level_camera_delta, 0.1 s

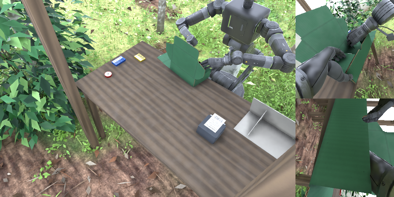R 223 1062 1200, -76 57 -31, 26 -18 -95, 0, tips 12 45 121, 20 57 125, 5 56 125, -13 55 123, -31 55 110. L 414 1015 1113, -32 93 18, 94 34 -9, 69, tips 16 -7 125, 21 -89 125, 4 -94 125, -13 -90 122, -27 -90 109. Base. Camera 1898, -1 77 64, 100 1 0

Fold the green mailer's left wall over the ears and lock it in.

R499515500497501503500t507520490i500483493m500492496r501493497l504497499 L499507498501524493501t499503500i500500500m500503500r500501500l499499500 B500500500
